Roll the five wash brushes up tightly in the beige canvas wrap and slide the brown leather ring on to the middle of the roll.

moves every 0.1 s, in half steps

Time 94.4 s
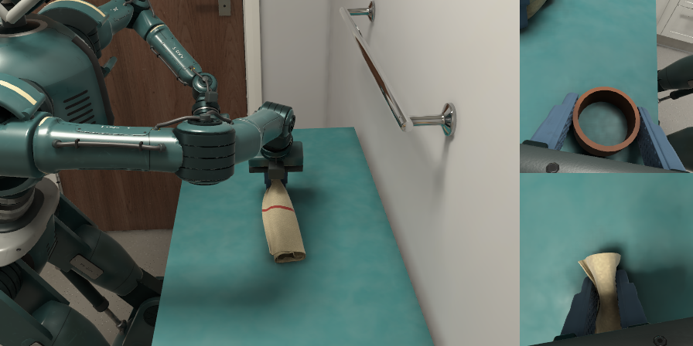C530 R506666517500594535600500501019e481595430 L467665538506557418400500492059e415593623

R500500500500500500490
R500500500500500500491
R500500500500500500494
R500502500500500500495
hold
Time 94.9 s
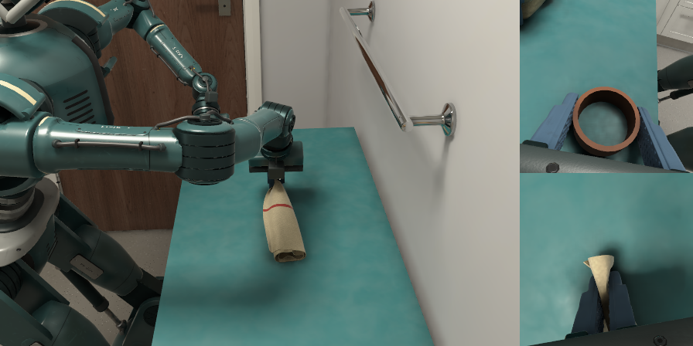C530 R506666517500594535600500501007e481595430 L467665538507557418400500492059e415593623

hold
hold
hold
L504496502500498502500
L524480506504488502500
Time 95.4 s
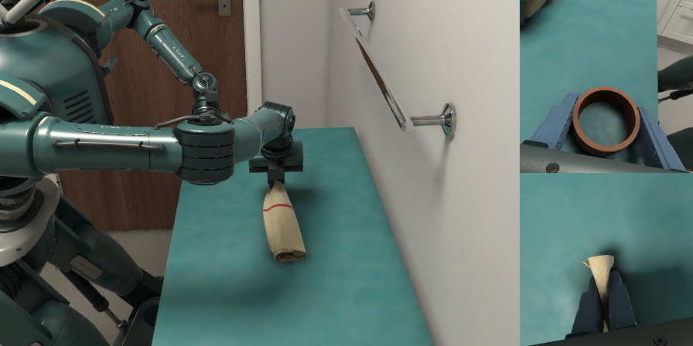C530 R506666517500594535600500501007e481595430 L468664539507558419400499491059e415593623

L544460510508476502500
L556450512510470502500
L556454514512468502500
L550468514514462512500
L540480514516454520500
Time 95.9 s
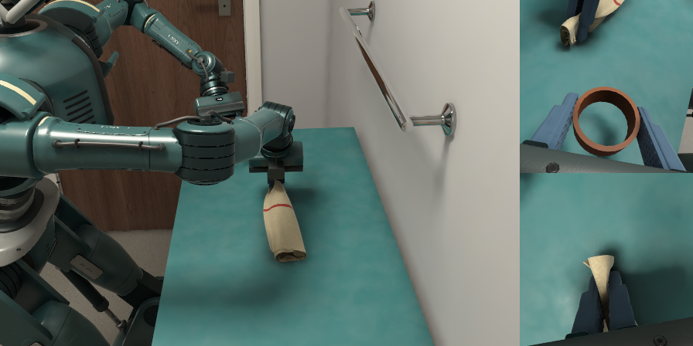C530 R506666517500594535600500501007e481595430 L481654542525568431407496462059e412591623

L534488514518450526500
L532490514520448526500
R500500500 L532492516520446530500
R500494500 L532494518522442532500
R500486502 L536494520524436536500
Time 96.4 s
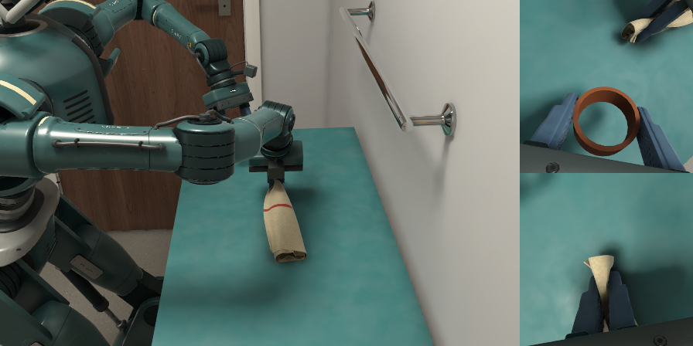C530 R506665517500594534600500501007e481594430 L489652546531586460438487423059e421588622

R500480502 L534494520526430538500
R500480502 L532494518526430538500
R500480500 L528498514526430538500
R500482500 L524500508522432538500e590460444
R500488500e502484504 L516504500508434538500
